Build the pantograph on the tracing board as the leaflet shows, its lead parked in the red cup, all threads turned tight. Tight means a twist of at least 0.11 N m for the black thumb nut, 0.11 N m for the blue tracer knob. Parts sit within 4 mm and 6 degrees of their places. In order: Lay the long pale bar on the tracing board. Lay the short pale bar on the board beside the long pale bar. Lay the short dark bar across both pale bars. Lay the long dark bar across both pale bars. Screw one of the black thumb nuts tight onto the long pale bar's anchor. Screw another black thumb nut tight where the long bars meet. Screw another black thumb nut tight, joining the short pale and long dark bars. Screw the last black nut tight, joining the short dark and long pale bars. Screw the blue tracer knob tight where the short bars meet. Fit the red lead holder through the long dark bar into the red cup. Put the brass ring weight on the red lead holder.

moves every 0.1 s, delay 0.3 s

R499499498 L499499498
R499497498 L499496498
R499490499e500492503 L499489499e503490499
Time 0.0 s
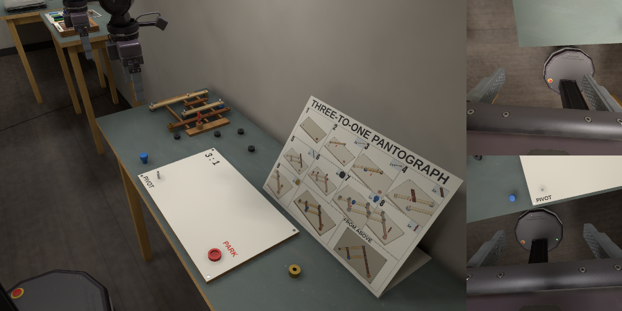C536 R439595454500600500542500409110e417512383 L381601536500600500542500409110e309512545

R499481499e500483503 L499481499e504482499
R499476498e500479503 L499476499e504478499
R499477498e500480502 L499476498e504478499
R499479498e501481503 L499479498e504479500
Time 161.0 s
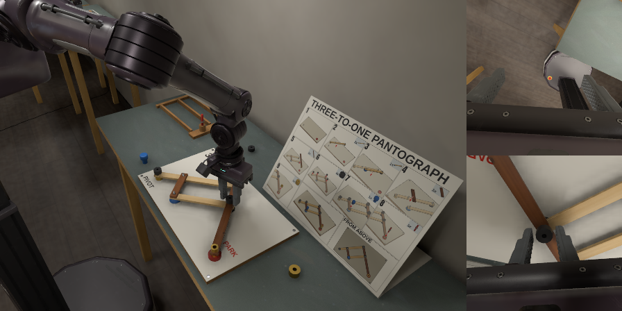C536 R498662424500600499410500544032e468543376 L360588570500600500579500438110e292499546

hold
R498499500500500500485
hold
hold
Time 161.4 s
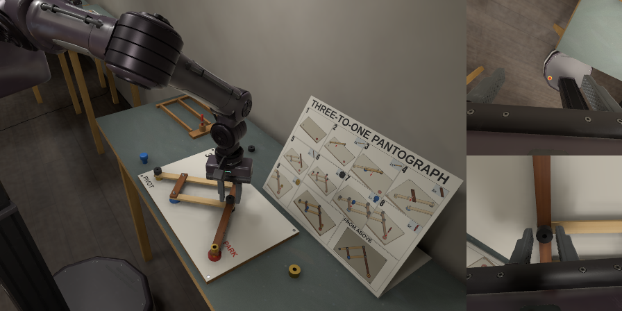C536 R498662423500600499401500517032e468543376 L360588570500600500579500438110e292499546

hold
hold
hold
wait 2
R499500500500523499493
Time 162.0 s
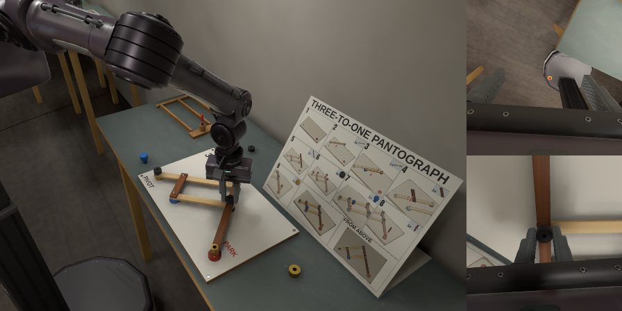C536 R497662423500600499402500517022e468543376 L360588570500600500579500438110e292499546

R499500500500546499504
R499500500500554500500
R499500499500554499500
R499500499500554499500
R499500499500555499500
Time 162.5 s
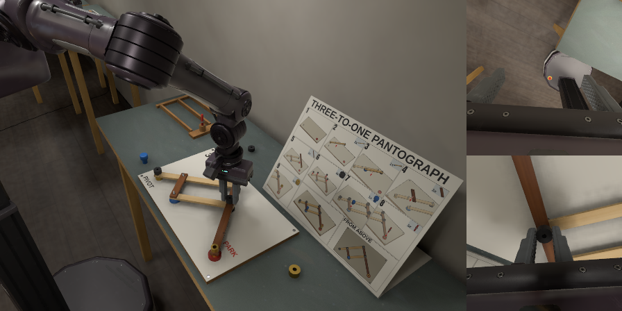C536 R497662424500600499418500558022e468543376 L360587570500600500579500438110e292499546

R499500500500555499500
R499500500500554500500
R499500499500554500500
R499500499500554499500
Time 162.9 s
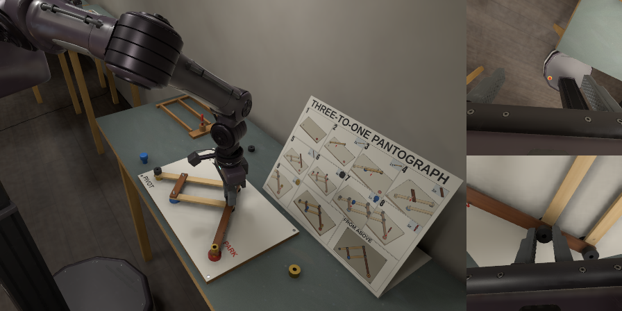C536 R497662424500600500487500599022e468543376 L360588570500600500579500438110e292499546

R499500499500554500500
R499500500500555500500
R499500500500555500500
R499500500500552500500
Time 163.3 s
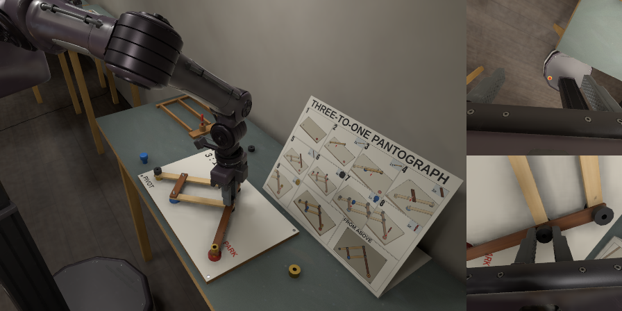C536 R497662424500600500563500577022e468543376 L360588570500600500579500438110e292499546

R499500500500539500500
R499500500500525500500
R499500500500519500500
R499500500500518500500
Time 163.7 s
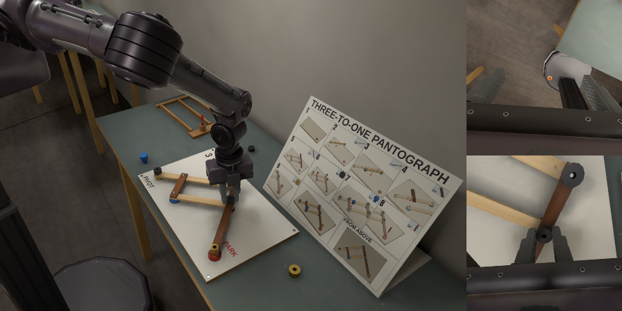C536 R498662424500600500600500510022e468543376 L360588570500600500579500438110e292499546

R499500500500518500500
R499500500500519500500
R499500500500525500500
R499500500500531500500
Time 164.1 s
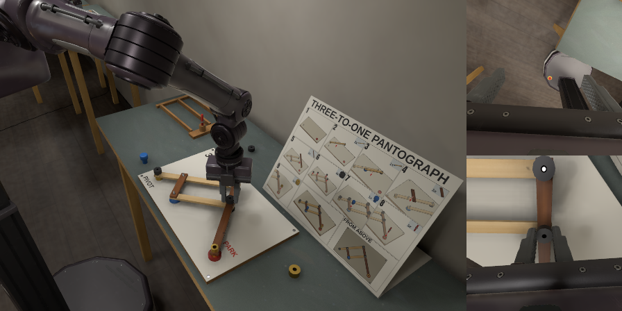C536 R498662424500600500598500480022e468543376 L360588570500600500579500438110e292499546

R499500499500528500500
R499500499500522500500
R499500500500520500500
R499500500500519500500
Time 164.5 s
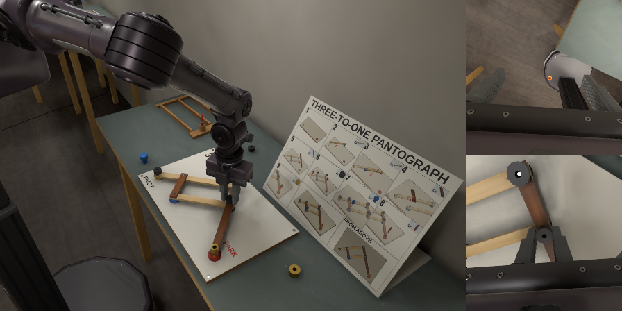C536 R498662424500600500583500444022e468543376 L360588570500600500579500438110e292499546

R499500500500519500500
R499500500500519500500
R499500500500514499500
R499500499501509499500
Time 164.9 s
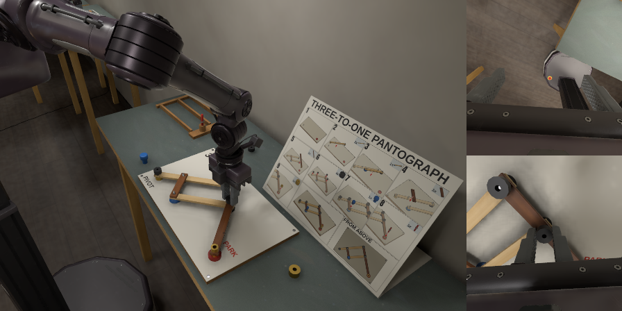C536 R498662424500600500560500420022e468543376 L360588570500600500579500438110e292499546

R499499500500498500500
hold
R499499500
hold
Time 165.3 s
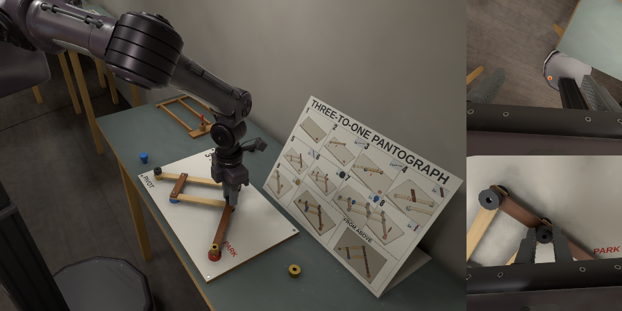C536 R498662424500600500549500413022e468543376 L360588570500600500579500438110e292499546

hold
R499499499500509500500
R499499499500518500500
R499499500500518500500
R499499500500513500517
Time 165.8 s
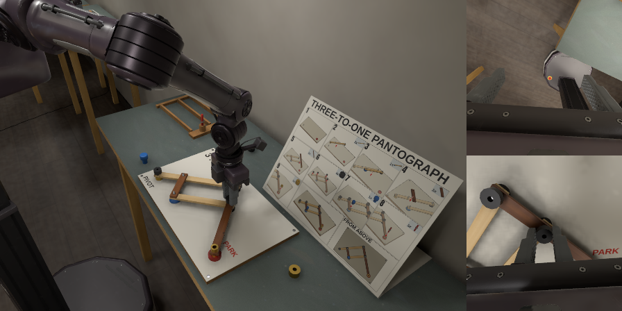C536 R498662424500600499548500412022e468543376 L360587570500600500579500438110e292499546

R499499500500507500500
hold
hold
hold
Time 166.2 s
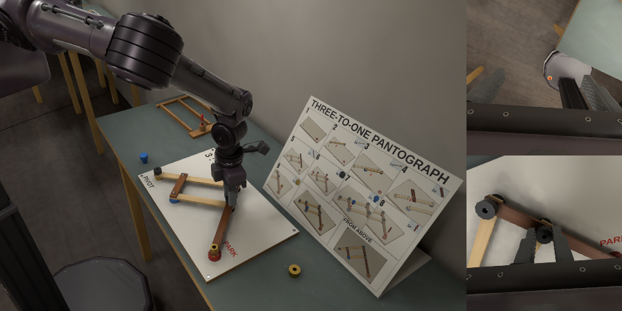C536 R498662424499600499531500405023e468543376 L361587570500600500579500438110e292499546

hold
hold
hold
R498490499
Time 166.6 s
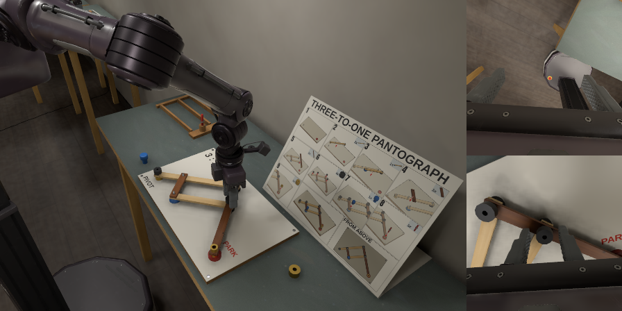C536 R498662424499600499530500405040e468543376 L360588570500600500579500438110e292499546

R499480501500498500500
R502475512500490500500
R504477523500480500500
R505485531500471500500
R508492536500467500500
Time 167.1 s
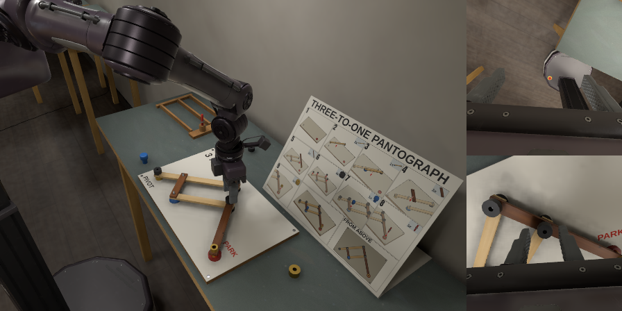C536 R498655426500600499536500407040e468540376 L360587570500600500579500438110e292499546

R509498538500465500500
R509500539500464500500
R508501538500465499500
R508501538500465499500
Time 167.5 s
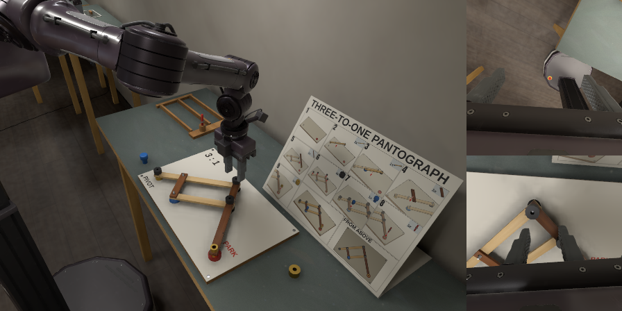C536 R502651441500600500575500434040e471551382 L361588570500600500579500438110e292499546

R507501538500464500500
R507501539500464500500e510510538
R508501538500464499500e511501540
R510500538501465499500e509500541
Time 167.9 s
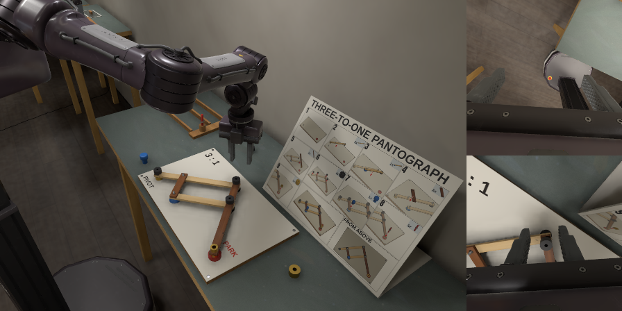C536 R506652460499600500599501489040e474563395 L360588570500600500579500438110e292499546

R508501538500465500500e507499543
R508501538500465500500e505498546
R508503538501464499500e501502545
R508505537501465499500e498502548
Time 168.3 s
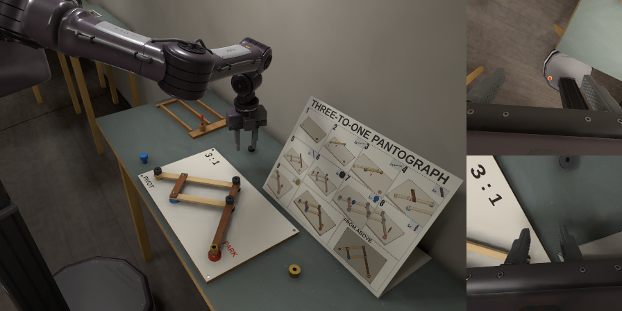C536 R511653477500600500591500542040e478563412 L360588570500600500579500438110e292499546

R506508531500471499500
R505510523500478499500
R502511513500486500500
R500510505500494500500
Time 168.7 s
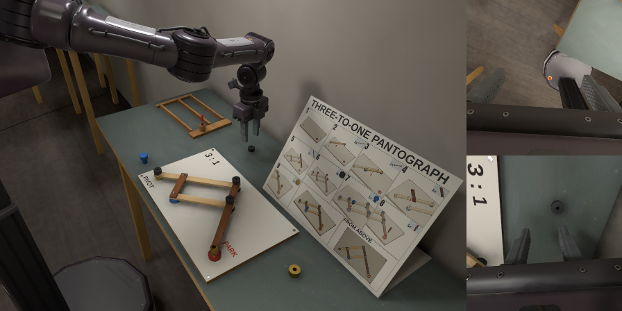C536 R514656492500600500562500579040e478563431 L360588570500600500579500438110e291499546

R499508500
R499505499
hold
hold
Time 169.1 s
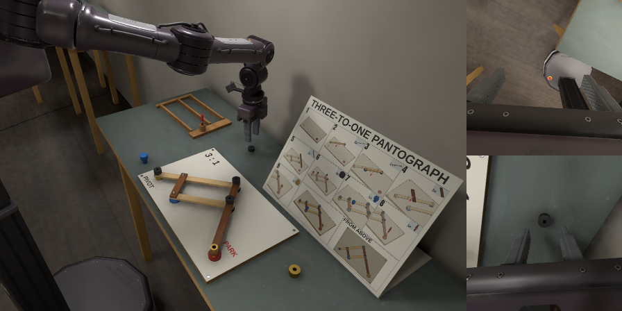C536 R515660495500600500554500584040e476565438 L360588570500600500579500438110e291499546

hold
hold
R498499498
R498499497500499500500
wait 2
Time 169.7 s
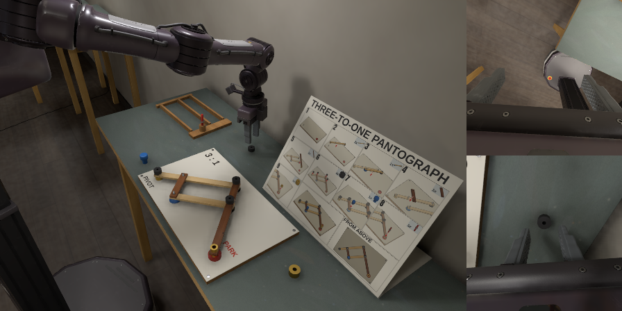C536 R515661495500600500555500584040e476565438 L360588570500600500579500438110e291499546

hold
R499505500
R498511500
R498517500501500500500
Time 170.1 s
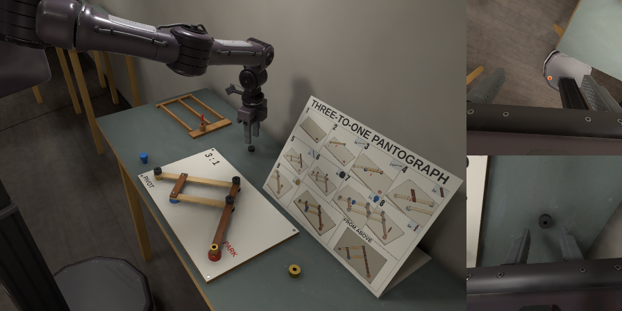C536 R515661495500600500554500584040e476565438 L360588570500600500579500438110e291499546

R498520500
R498517499
R498511500
R499506499
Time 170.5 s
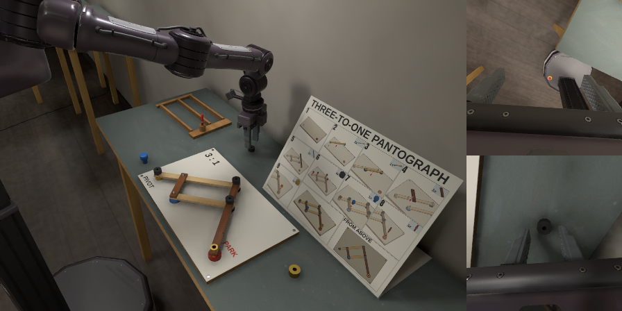C536 R515668495500600500554500584040e474568441 L360588570500600500579500438110e291499546

R498503498
hold
hold
R499499499500500500460
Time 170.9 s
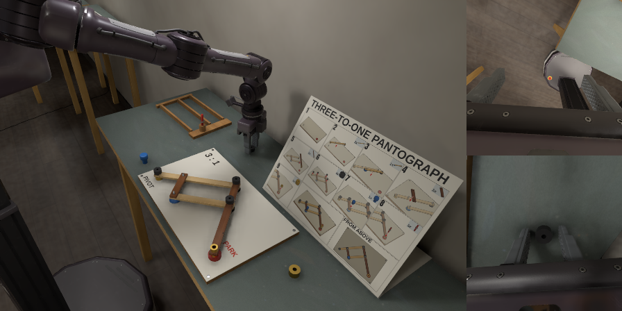C536 R515672495500600500554500584040e472570444 L360588570500600500579500438110e291499546

hold
R498498499
hold
hold
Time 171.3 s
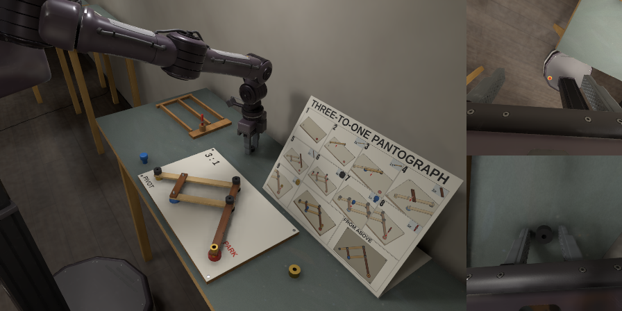C536 R515672496500600500554500584030e472570445 L360588570500600500579500438110e291499546

hold
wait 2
R497488498
R495478497500497500500
R489474490500488500500
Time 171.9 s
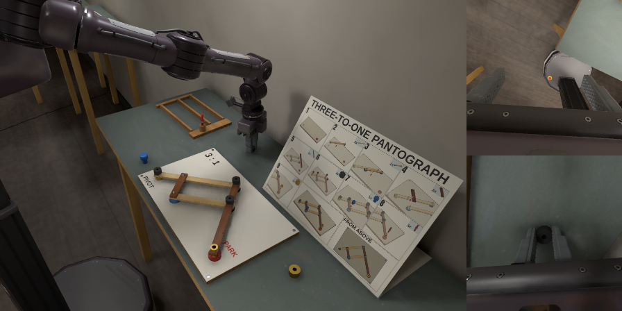C536 R515672495500600500554500584021e472570444 L360588570500600500579500438110e291499546

R479475482500477500500
R472479476500469500500
R468485473500464500500
R467491474500462501500
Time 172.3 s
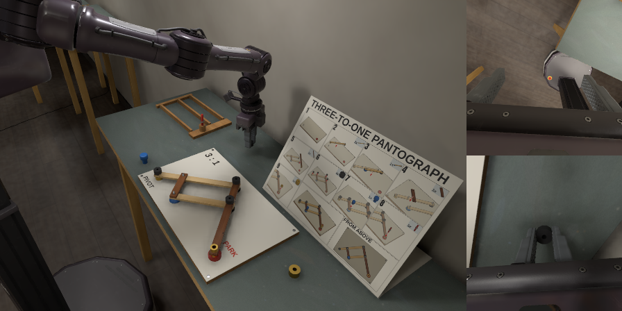C536 R511662492500600500538500593021e477565431 L360588570500600500579500438110e291499546

R466493474500462501500
R466494474500462500500
R466494473500462500500
R467493473500462501500
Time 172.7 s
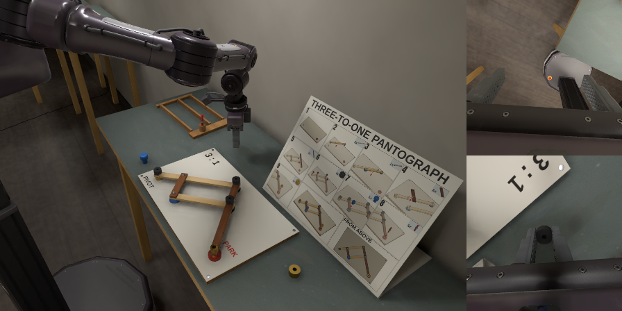C536 R497657480500600501482500598021e479561414 L360588570500600500579500438110e291499546

R467493474500463500500
R467494474500463500500
R467494473499462500500
R468495473499462500500
